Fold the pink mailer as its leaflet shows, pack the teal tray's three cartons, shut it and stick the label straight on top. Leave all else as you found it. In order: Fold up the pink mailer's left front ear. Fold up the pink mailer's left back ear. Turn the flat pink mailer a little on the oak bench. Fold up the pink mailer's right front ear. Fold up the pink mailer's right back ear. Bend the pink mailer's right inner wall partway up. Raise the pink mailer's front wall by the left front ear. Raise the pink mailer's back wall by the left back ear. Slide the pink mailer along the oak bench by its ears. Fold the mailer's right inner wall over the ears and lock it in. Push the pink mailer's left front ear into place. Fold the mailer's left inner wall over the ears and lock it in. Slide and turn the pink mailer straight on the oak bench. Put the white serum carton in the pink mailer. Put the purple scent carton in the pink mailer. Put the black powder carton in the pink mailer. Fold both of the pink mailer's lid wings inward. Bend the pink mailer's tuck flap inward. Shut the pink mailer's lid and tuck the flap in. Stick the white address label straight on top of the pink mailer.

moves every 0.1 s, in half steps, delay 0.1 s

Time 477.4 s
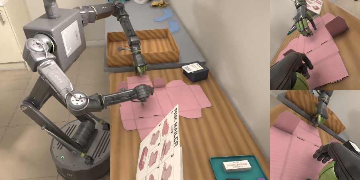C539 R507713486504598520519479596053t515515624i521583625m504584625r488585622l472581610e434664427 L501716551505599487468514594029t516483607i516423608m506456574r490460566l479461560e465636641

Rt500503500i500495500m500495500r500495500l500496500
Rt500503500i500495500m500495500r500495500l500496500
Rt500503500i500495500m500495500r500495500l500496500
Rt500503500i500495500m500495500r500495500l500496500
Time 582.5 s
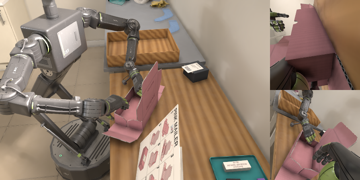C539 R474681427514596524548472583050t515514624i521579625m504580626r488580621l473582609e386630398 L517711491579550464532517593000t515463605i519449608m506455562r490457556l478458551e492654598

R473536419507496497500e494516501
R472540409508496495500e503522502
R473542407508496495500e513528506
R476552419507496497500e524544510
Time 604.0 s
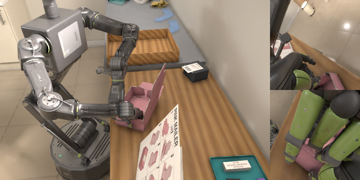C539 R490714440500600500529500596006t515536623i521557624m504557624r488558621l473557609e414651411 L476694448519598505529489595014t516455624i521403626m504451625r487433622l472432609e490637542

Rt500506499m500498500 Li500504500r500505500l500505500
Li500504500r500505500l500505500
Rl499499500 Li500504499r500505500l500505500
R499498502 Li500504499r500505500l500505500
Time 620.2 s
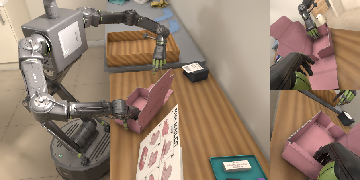C539 R488713442500600500548500587044t515517625i520576626m504577625r488577621l472579610e407651407 L527691530497599486522514597082t516506624i519398625m504420624r487435618l476447602e488644615

Lt498504499i502497499m500484499r501478500l496463495
Ri501499500 Lr501491499l500487495
Rt500503500i501500500m500498501r500498500l500499500 Lt499496501i500501501m500502500r500499499l501499500
R496498500496504502500t500506499m500496500r500495500l500496500 L487492483501504498500t500490501i500509501r500502499l501503502e510490488
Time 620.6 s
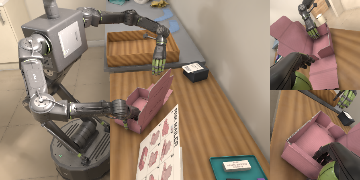C539 R488713442500600500548500587044t515517625i521576625m504577625r488577621l472579610e407651407 L527691530497599486522514597096t515512623i521395624m504395625r487396622l471398604e488644615

R493496500491508504500m500495500 L473486457506508499500m500505500
R493496500491506504500t500505500m500495500r500496500l500497500 L459478434509510496500t500493500i500506500m500505500r500504500l500503502
R494498498493500503500m500501500r500496500l500496500 L448474418509512496500t500494500i500505500m500505500r500505500l500505502
R497500498496498502500t501510498i499495499m500498499r500498500 L443472410509514496500t500493500i500506500m500505500r500505500
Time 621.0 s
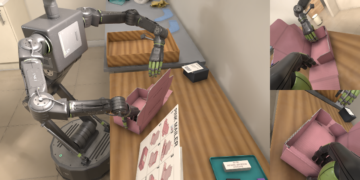C539 R487713441497600495552506585037t515522624i521576625m504573626r488571621l472575610e407649407 L521687520498600491528509596083t515501624i521404625m504402625r487401622l472403606e491642610

R497500498496496502500t502524493i499486498m500493498 L441474411510514495500t500493500i500506500m500505500r500505500l500501501
R497498498t504536485i499479495m500488496r500495499 L439476412509512494500t500493500i500505500m500505500r500505500l500509502e525478426
R497498498501496498500t504532486i500480495m500488496 L438482411507512493500t500494500i500506500m500505500r500505500l501510502
R497498498t504530486i500477493m501485495r500495499l500496500 L434490413505510492500t500494500i500506500m500505500r500505500l500506501
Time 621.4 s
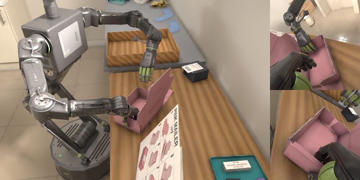C539 R487713441496600493549508587022t516534622i521571625m504571625r488568621l472572610e408649407 L509683500501600498537501593067t515493624i521412625m504409625r487408622l472412610e497638595

R497498498504498498500t503528488i499476493r500495499 L431498414504508490500t500495500i500505500m500505500r500505500l500499499
R497498498504496498500t503529487m501485495l500496500 L433502418501508491500t500496500i500505500m500505500r500505500l499496498
R497498498504496498500 L433504418501506491500t500496500i500505500m500505500r500505500l499496498e502490418
R497498501504498498500t502530486m500487496 L442504430501504491500t500496500i500505500m500505500r500505500l499496498
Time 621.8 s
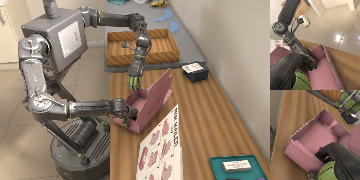C539 R486713440498600495547505588020t516533622i520570625m504569625r488566621l472568610e407650407 L494683481507600501543496590055t515487624i521419625m504415625r487414622l473418611e499637578

R497498501 L452502444501504491500t500496500i500505500m500505500r500505500l499496498
L470502469t500497500i500505500m500505500r500505500l499492498
L489498491498502499500t500497500i500505500m500505500r500505500
Lt500497500i500505500m500505500r500505500
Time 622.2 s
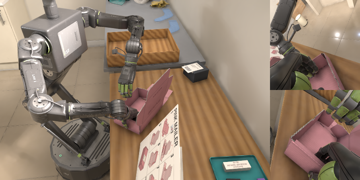C539 R486714440499600497547503588020t516533622i520569625m504568625r488566621l472567610e406650407 L486684470512599502545493589044t515482624i521425625m504421625r487421622l473414610e498635565

L500498504t500497500i500505500m500505500r500505500
Lt500497500i500505500m500505500r500505500
Lt500497500i500505500m500505500r500505500
Lt500502500i500505500m500505500r500505500
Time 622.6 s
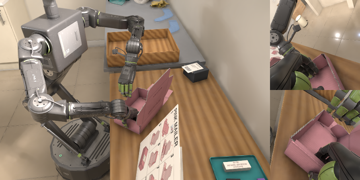C539 R486713440499600497547503588020t516533622i520569625m504568625r488566621l472567610e406650407 L486684470512599501546493589034t515479624i521432625m504428625r488427622l472410609e498635565

Li500505500m500505500r500505500
Li500505500m500505500r500505500
Rt501530486m501487495r500497499 Li500505500m500505500r500505500
Li500505500m500505500r500505500
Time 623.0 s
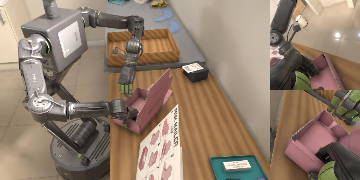C539 R486713440499600497547503588020t516533622i520569625m504568625r488566621l472567610e406650407 L486684470512599501546493589030t515481624i521438625m504434625r488433622l472410609e498635565

Li500505500m500505500r500505500
Li500505500m500505500r500505500
Li500505500m500505500r500505500
Li500506500m500505500r500505500
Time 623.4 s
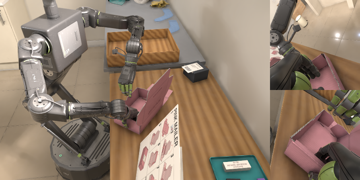C539 R486713440499600497547503588020t515533622i520569625m504568625r487565621l472567610e406650407 L486684470512599501546493589024t515481624i521444626m504440626r488440622l472410609e498635565

Lm500505500r500506500
Lm500506500r500506500
Rt501529487i500478492 Lt500498500m500503499r500505500
Lt501486498i499507497m500503498
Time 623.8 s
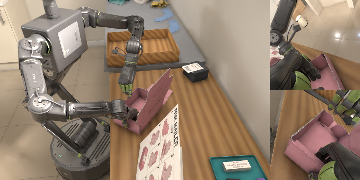C539 R486713440499600497547503588020t515533622i520569625m504568625r487565621l472567610e406650407 L486684470512599501546493589018t515481624i521449626m504447626r488447622l472410609e498635565

Lt500494500i500501500m500502500l500504500
Lt499495501
Lt499498501l500504500
Lt500495500i500499500l500505500
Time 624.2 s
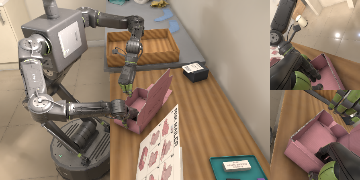C539 R486713440499600497547503588020t515533622i520569625m504568625r487565621l472567610e406650407 L486684470512599501546493589009t515473624i521450625m504449625r488449622l472414609e498635565

Lt500494500l500505500
Lt500494500l500505500
R500496504 L500498504t500495500l500505500
Lt500495500l500505500
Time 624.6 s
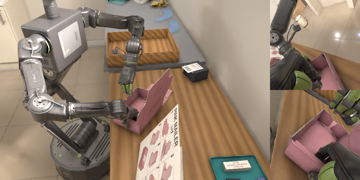C539 R486713440499600497547503588020t515533622i520569625m504568625r487565621l472567610e406650407 L486684470512599501546493589000t515467624i520454624m504449625r488449622l472420609e498635565

R500496504t500529487 L500498504t500495500l500505500
Lt500494500l500505500
Lt500493500l501505500
R498496503503500499500 Lt500494499i500498501m500501500l501507500
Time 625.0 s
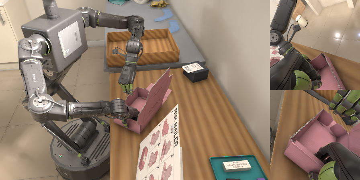C539 R486713440499600497547503588020t514533622i520569625m504568625r487566621l472567610e407650407 L486684471512599501546493589000t515463625i520452625m504449625r488449622l472427609e498635565

R497494505513500494500 Lt501494498i500499500l500518500
R493492503521500489500e480510494 Ll500517500
R492492497525500487500
R494492494522500488500 Li500501499m500500499
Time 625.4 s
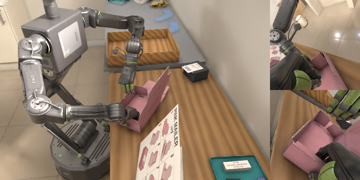C539 R486712441504600507546492588019t513534622i520568625m504568625r487566621l472567610e404651406 L486684471512599501546493589000t515461625i520451625m504450625r488449622l472445610e498635565

R498496496 Lt501494498
R500498500504500498500t502528488r501495499
hold
Lt501495498
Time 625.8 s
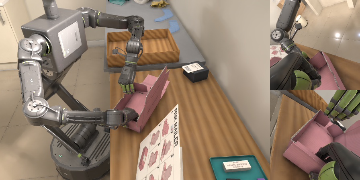C539 R486712440508598515546483587019t513533622i520568625m504568625r488566621l472567610e401654406 L486684470512599501546493589000t514461625i521452625m504450624r488449622l472447609e498635565

R498496503 Li501499500
hold
hold
R504498509491500504500 L517508499491492506500i500499500
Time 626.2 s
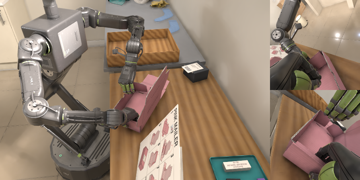C539 R486712440508598515546483587019t513533622i520568625m504568625r488566621l472567610e401654406 L486684470512599501546493589000t514461624i521452625m504450624r488449622l472447609e498635565

R507500519480498509500 L535520496483482515500
R511500524476498511500 L544526497479478518500t500496499
R511500521479498511500 L544526497479478518500
R504498512487500506500 L543524496480480516500
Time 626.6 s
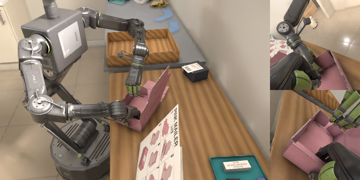C539 R487713443501600502546498589019t513533622i520568625m504568625r488566621l472567610e406651407 L494688469502600490534508594000t514462624i521452625m504450624r488449622l473447609e498642570

Rt503528488i500480493m500487494r500495498 L535522496482482514500
L520512498487488509500
hold
L499498502
